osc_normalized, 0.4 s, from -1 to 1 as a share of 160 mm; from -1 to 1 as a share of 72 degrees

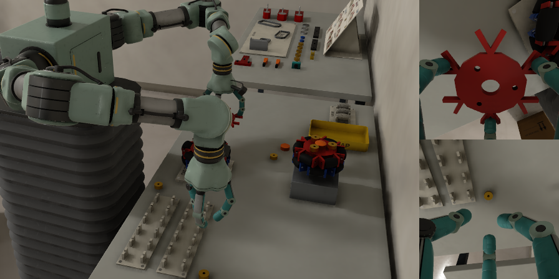R 558 -314 999, 0 0 -100, 83 -56 0, 34, tips 0 -34 147, 18 10 147, -18 11 147. L 415 255 946, 1 2 -100, 3 -100 -2, 112, tips 0 66 147, 55 -30 146, -56 -30 146. Base. Camera 804 -1087 1651, -26 83 -50, 95 32 2

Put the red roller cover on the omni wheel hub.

[0.000, -0.006, -0.002, 0.000, 0.000, 0.000, 0.51, 0.000, 0.000, 0.000, 0.000, 0.000, 0.000, 0.000, 0.000, 0.000, 0.019, -0.588, 0.023, -0.005, 0.001, 0.013, -0.37, 0.000, 0.000, 0.000, 0.000, 0.000, 0.000, 0.000, 0.000, 0.000, 0.000, 0.000, 0.000]
